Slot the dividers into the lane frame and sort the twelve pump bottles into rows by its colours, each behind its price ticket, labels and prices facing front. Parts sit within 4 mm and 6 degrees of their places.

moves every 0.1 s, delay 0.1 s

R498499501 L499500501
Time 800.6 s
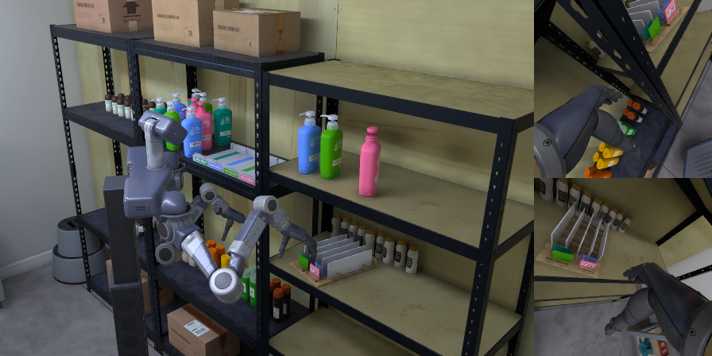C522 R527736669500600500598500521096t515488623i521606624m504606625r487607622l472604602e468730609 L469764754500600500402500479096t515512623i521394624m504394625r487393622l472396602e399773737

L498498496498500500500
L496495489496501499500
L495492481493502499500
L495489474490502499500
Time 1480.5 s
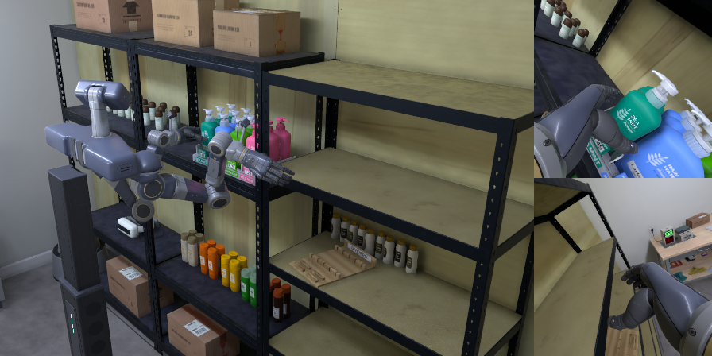C522 R515660680580548535540500408077t515500624i521593625m504592626r487593622l473593608e452702726 L432672822594523526527500404096t511506624i522389622m504386624r487388620l470392600e372733757

L509500507
L506499507
L504499506
L503500505
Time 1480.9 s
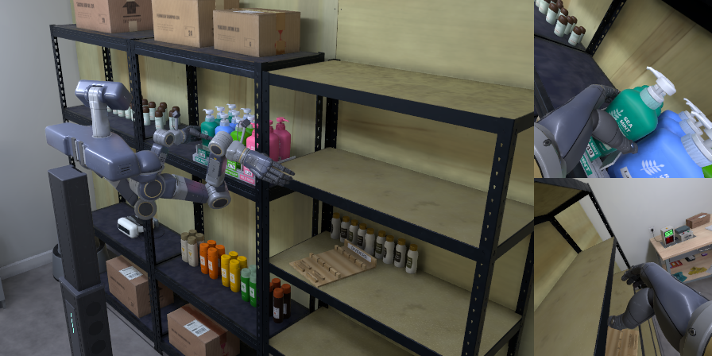C522 R515660680580548535540500408077t515500624i521593625m504592626r487593622l473593608e452702726 L436672825594523526527500404096t511506624i522389622m504386624r487388620l470392600e374731758

hold
hold
hold
L498499500i499510503m500512501r501510502l502508505
hold
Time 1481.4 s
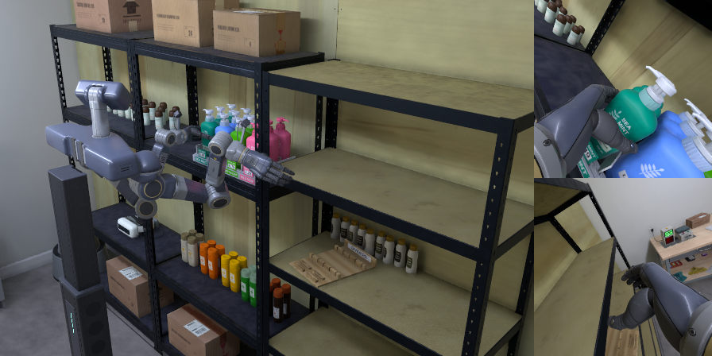C522 R515660680580548535540500408077t515500624i521593625m504592626r487593622l473593608e452702726 L437672825594523526527500404096t511506624i522390623m504389625r487389620l471393601e374731758

Li499510503m500511501r501509502
Lm500505500r500504500
hold
hold
hold
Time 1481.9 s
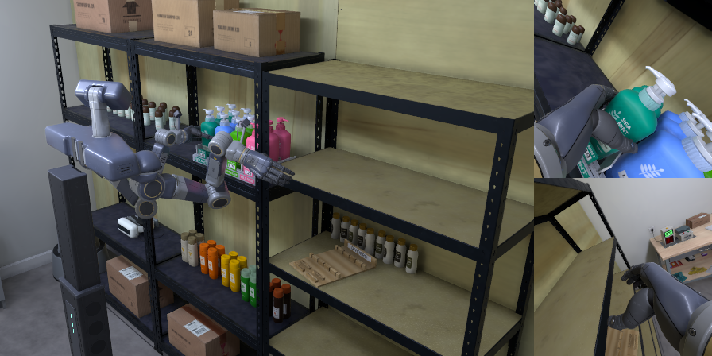C522 R515660680580548535540500408077t515500624i521593625m504592626r487593622l473593608e452702726 L437672825594523526527500404091t511506624i521400625m504400625r487399621l472400605e374731759

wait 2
Lt504495500i500508500m500509500r500506500l500505503
Li500511500m500510500l500508504
Lt504500500i500499500m500505500r500506500l500505502
Lt502489502i500500501m500501500r500505500l500502501
Lt502471502i500508502m500504501r500503500
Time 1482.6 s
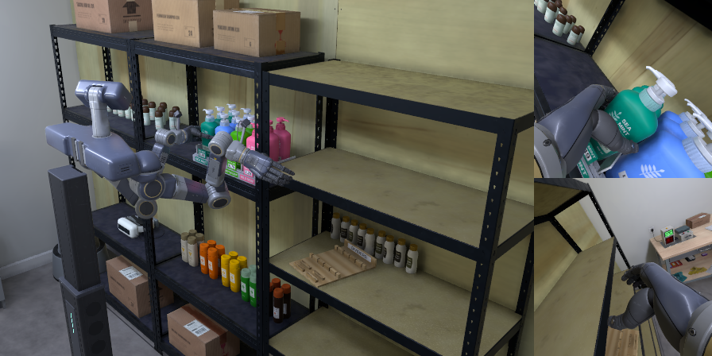C522 R515660680580548535540500408077t515500624i521593625m504592626r487593622l473593608e452702726 L437672826594523526527500404087t513506623i521404626m504406625r487405621l472407608e374731759

Lt503454498i499522501m500509500r500506501
Lt502452496i499523501m500512500r501507501
Lt502454495i500523500m501513499r501508501
L497499502i500521500
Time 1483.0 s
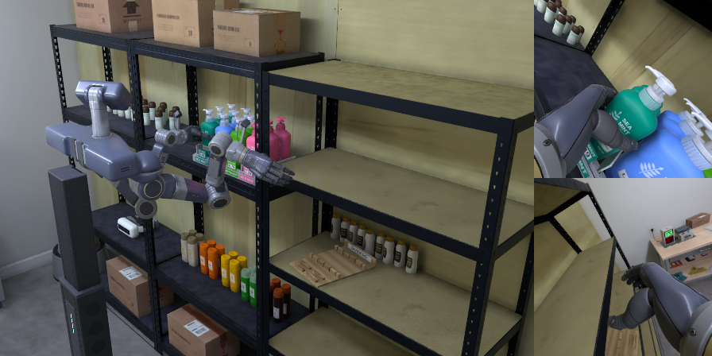C522 R515660680580548535540500408077t515500624i521593625m504592626r487593622l473593608e452702726 L437672825594523526527500404080t513501625i520406626m504406625r487405621l472407608e374731758

L497499502
Lt501454494
hold
hold
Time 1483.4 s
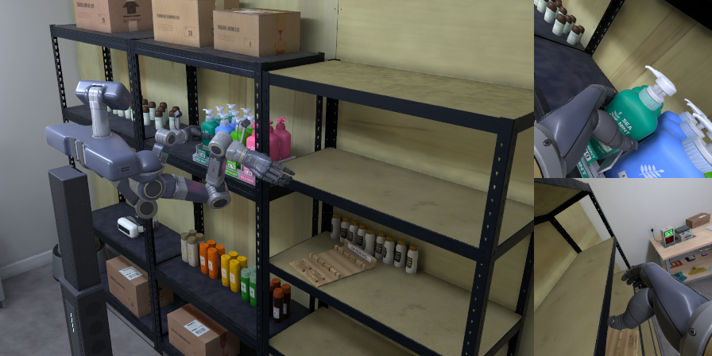C522 R516660680580548535540500408077t515500624i521593625m504592626r487593622l473593608e452702726 L437672826594523526527500404080t513501625i521407626m504406625r488405621l472407608e374731759

L497497500
L497496500
L497495501501501500500
L496495501501502500500
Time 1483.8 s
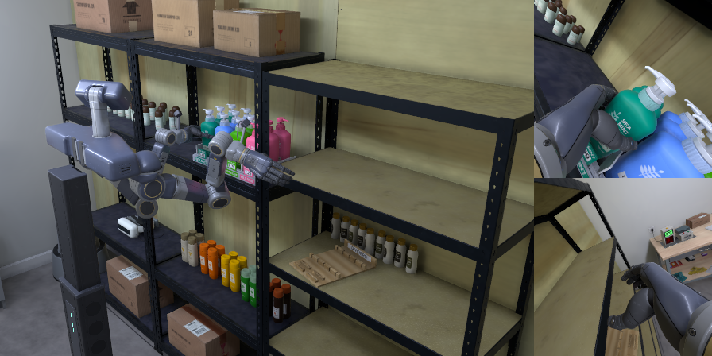C522 R516660680580548535540500408077t515500624i521593625m504592626r487593622l473593608e452702726 L437671826594523526527500404080t511501624i521407626m504406625r487405621l472407608e375731759

L496496500501503499500
L496497500501503499500
L496498501500502500500
L496499501500502500500t506455495
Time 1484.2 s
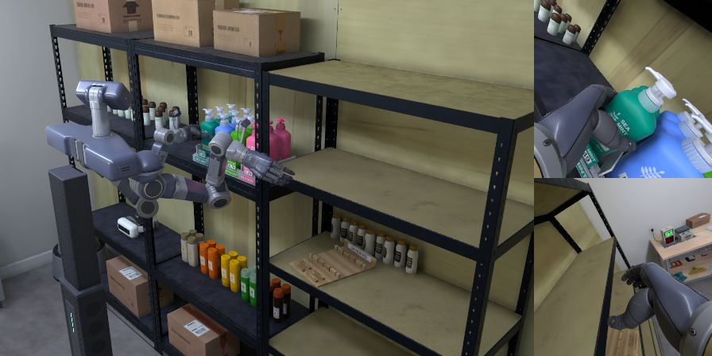C522 R515660680580548535540500408077t515500624i521593625m504592626r487593622l473593608e452702726 L436671826595523522523500403079t509501624i521407626m504406625r487404621l472407608e375731760

L497500500
L497501499
L498501499
L498501499
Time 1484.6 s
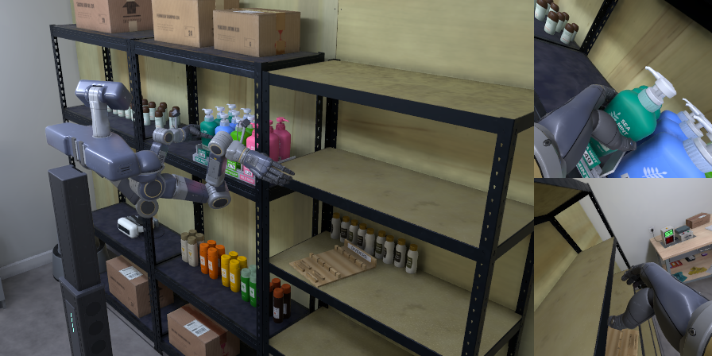C522 R515660680580548535540500408077t515500624i521593625m504592626r487593622l473593608e452702726 L436671827595523521522501402080t511501624i521407626m504406625r488404621l472407608e374731760

Lt506455495m500512500
L499501499
hold
hold
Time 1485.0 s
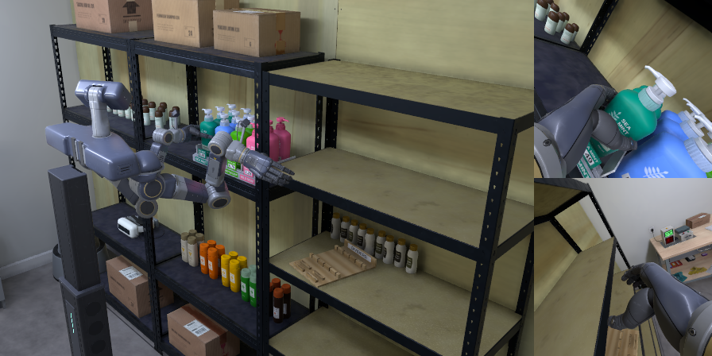C522 R515660680580548535540500408077t515500624i521593625m504592626r487593622l473593608e452702726 L436672827595523521522501402080t513501625i521407626m504405625r488405621l472407608e374732760

L498499499
L498497499
L498496499
L498496499499499500500t502455495
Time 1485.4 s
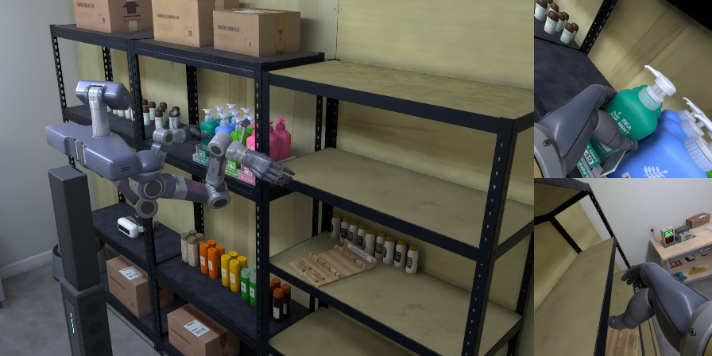C522 R515660680580548535540500408077t515500624i521593625m504592626r487593622l473593608e452702726 L436672826595523521521501402080t513501625i521407626m504406625r488405621l472407608e374731760

L498496498498499500500
L499497498498500500500
L499498498499500500500
L498499499499500500500
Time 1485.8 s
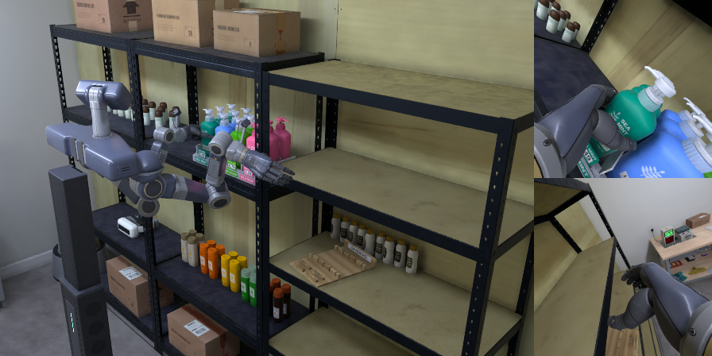C522 R516660680580548535540500408077t515500624i521593625m504592626r487593622l473593608e452702726 L437671826595525521522498403080t511501624i521407626m504405625r487404621l472407608e376730760

hold
L497500500
L497501499
L497501499
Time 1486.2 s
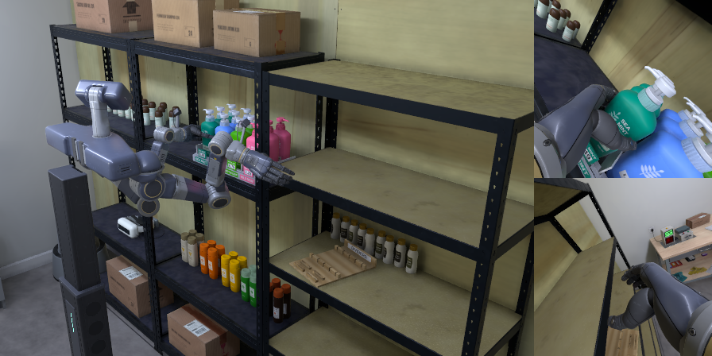C522 R515660680580548535540500408077t515500624i521593625m504592626r487593622l473593608e452702726 L437672826595525521522498403080t511501625i521407626m504405625r488404621l472407608e376730760

L497501500
hold
hold
L497499501
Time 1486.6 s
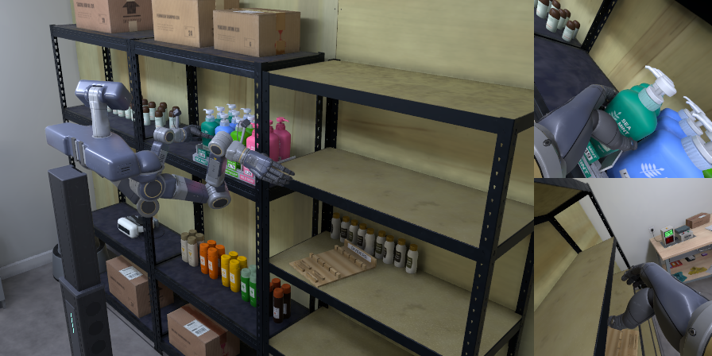C522 R515660680580548535540500408077t515500624i521593625m504592626r487593622l473593608e452702726 L437672826595525521522498402080t512501625i521407626m504406625r488405621l472407608e375730760

L497498501
L497497502
hold
hold
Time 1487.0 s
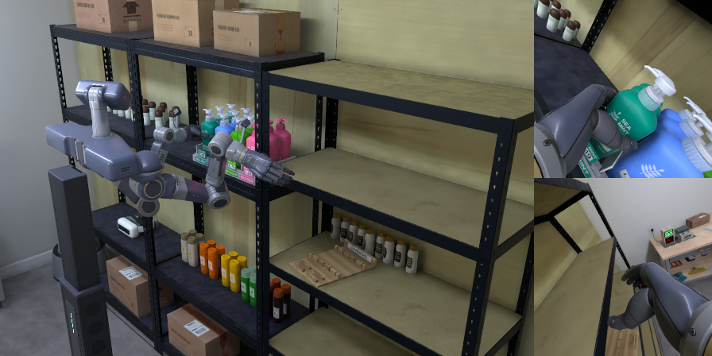C522 R516660680580548535540500408077t515500624i521593625m504592626r487593622l473593608e451702726 L437672826594525521522498403080t512501625i521407626m504406625r488405621l472407608e376729760

L497498500
L497499500
L497500500
L497501500
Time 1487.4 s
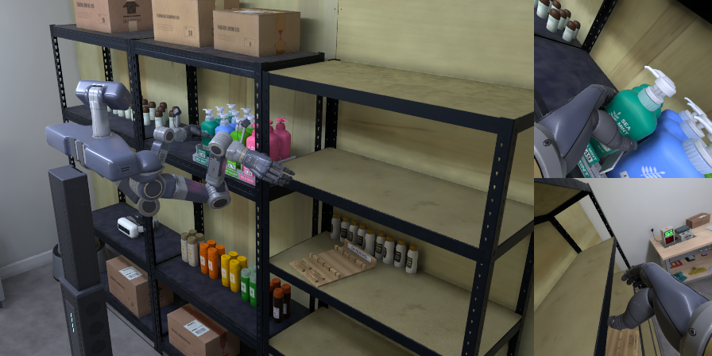C522 R515660680580548535540500408077t515500624i521593625m504592626r487593622l473593608e452702726 L437672826595525521522498403080t512501625i521407626m504406625r488405621l472407608e376730760

hold
hold
Lt499485502i500499501m500492500r500493500l500493497
Lt495510498i500493499m500482498r500487498l500491496
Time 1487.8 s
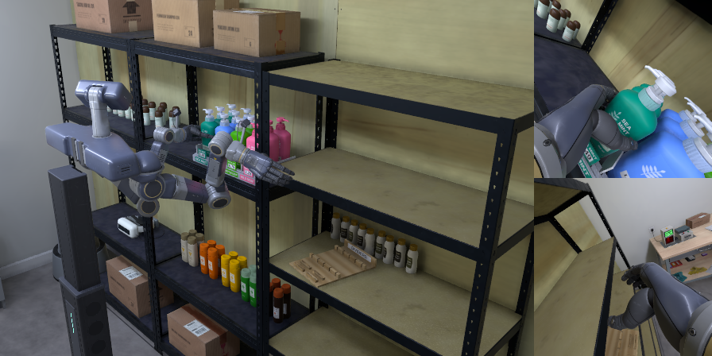C522 R515660680580548535540500408077t515500624i521593625m504592626r487593622l473593608e452702726 L437672826595525521522498403080t513501625i521407626m504406625r488405621l472407608e375730760

Lt495511497i500491498r500483496l499491495
Lt495515495i500490497m500483496r500487497l498491495
Lt499505499i500494499m500493500r499494499
L499500499t501496501m500498501r499499501
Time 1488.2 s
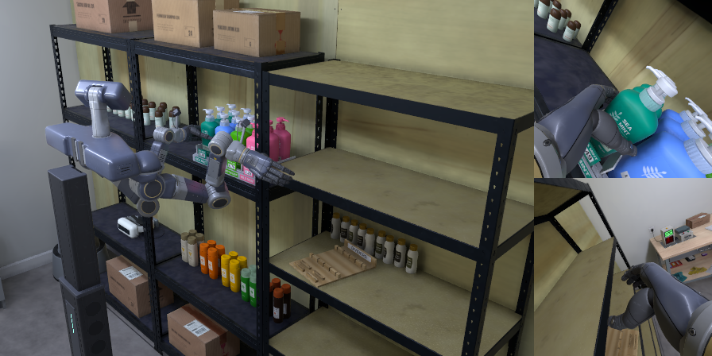C522 R515660680580548535540500408077t515500624i521593625m504592626r487593622l473593608e451702726 L436672827595525521522498403096t507513622i521395623m504385623r488387618l471397603e375730760

Lt502492503i500499500m500503502
Lt502493502i500496499
Lt501496501
Li500496498
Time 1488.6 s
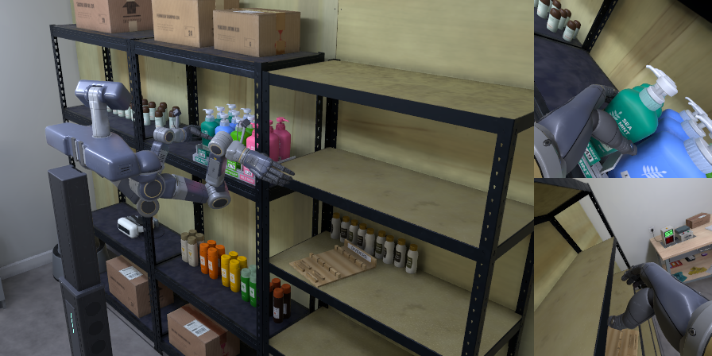C522 R515660680580548535540500408077t515500624i521593625m504592626r487593622l473593608e452702726 L437672826595525521522498403096t509506624i521391623m504386625r487387619l470393601e375730760

Lt500499500
hold
hold
hold
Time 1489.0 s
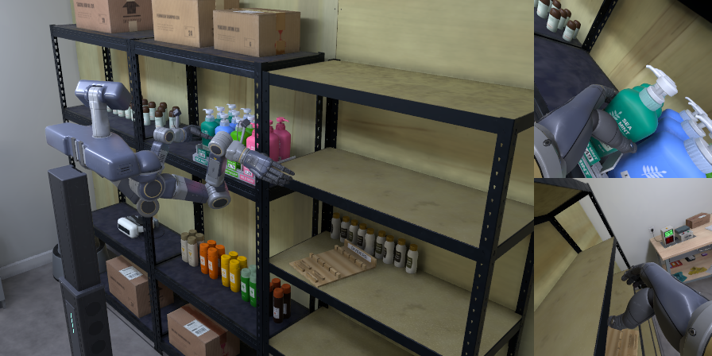C522 R515660680580548535540500408077t515500624i521593625m504592626r487593622l473593608e452702726 L437672826595525521522498403096t509504624i521392623m504387625r487387619l470393601e375730760

L498499499
hold
L498499499
hold
Li501495498
Li501493497
L496499498i501493497
L491499494i500498499
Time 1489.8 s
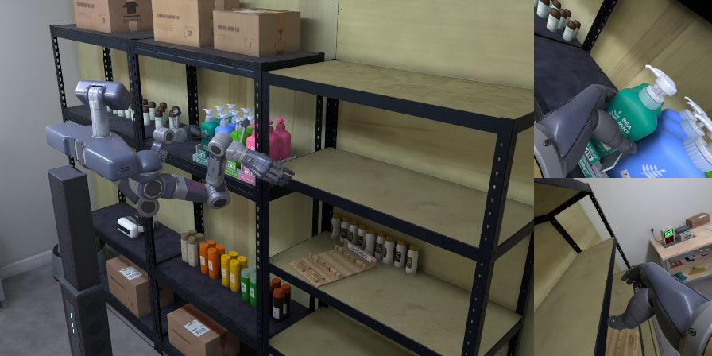C522 R515660680580548535540500408077t515500624i521593625m504592626r487593622l473593608e452702726 L437672826595525521522498403096t510504624i522388622m504387625r487387619l470393601e375730760

L485499491i500501501
L480499490
L476500489
L473501488
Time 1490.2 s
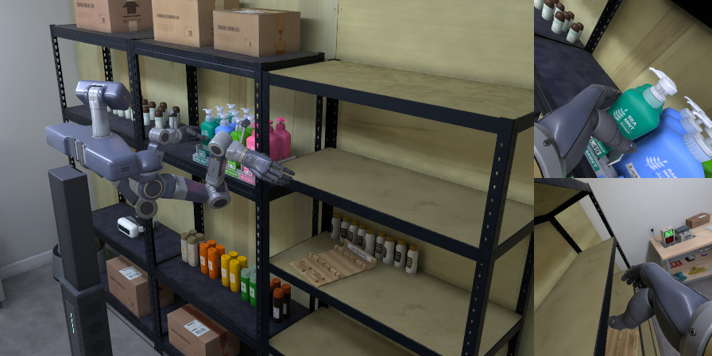C522 R515660680580548535540500408077t515500624i521593625m504592626r487593622l473593608e452702726 L430672822595525521522498403096t510505624i522389622m504387625r487387619l470393601e373732758

L474504483
L479508475
L485512466
L490517458
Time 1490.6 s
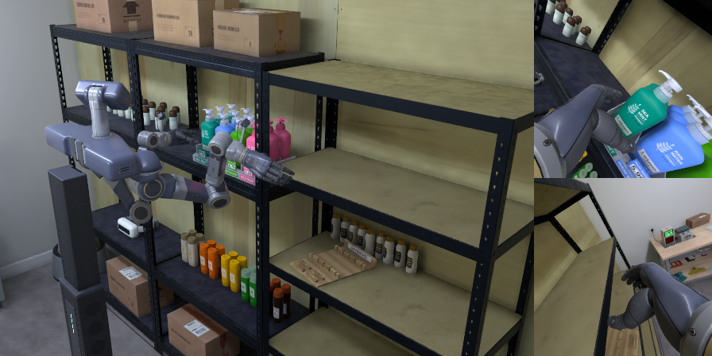C522 R515660680580548535540500408077t515500624i521593625m504592626r487593622l473593608e452702726 L420675813595525521522498403096t510504624i522390622m504387625r487387619l470393600e365738754

L494521455
L498523455
L500524455500500500500
L501525455
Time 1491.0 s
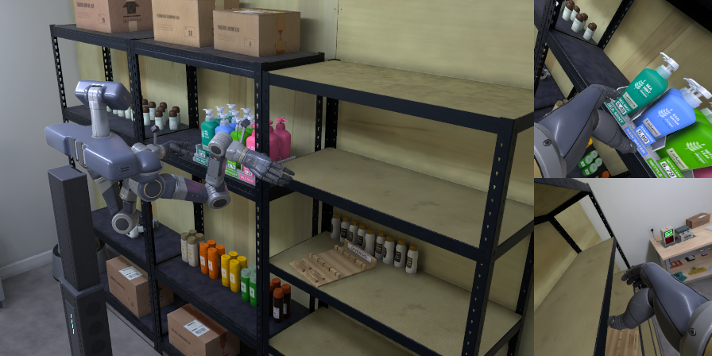C522 R515660680580548535540500408077t515500624i521593625m504592626r487593622l473593608e452702726 L418684793595525521523498403096t510504624i522390622m504387625r487387619l470393600e347746751

L502524456
L503524455
L502523456
L501521459
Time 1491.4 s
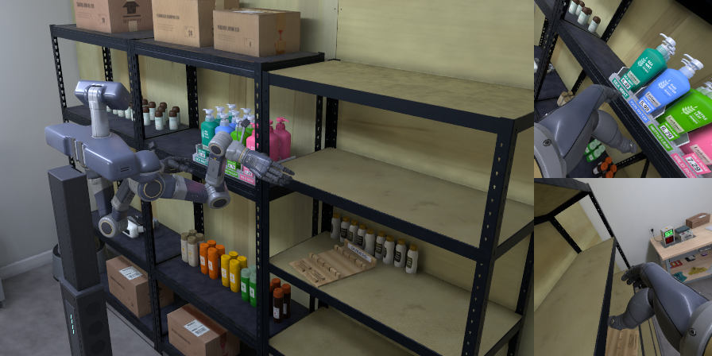C522 R515660680580548535540500408077t515500624i521593625m504592626r487593622l473593608e451702726 L420695772594525522523498403096t510504624i522390622m504387625r487387619l470393600e338748752

L501518465
L501515470
L501512476
L500510482
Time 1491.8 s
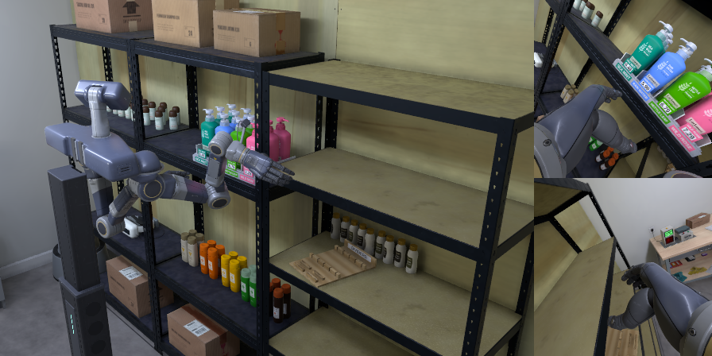C522 R515660680580548535540500408077t515500624i521593625m504592626r487593622l473593608e451702726 L421703757594525522523498403096t510504624i522390622m504387625r487387619l470393600e337748751

L499506488
hold
L498500499
hold
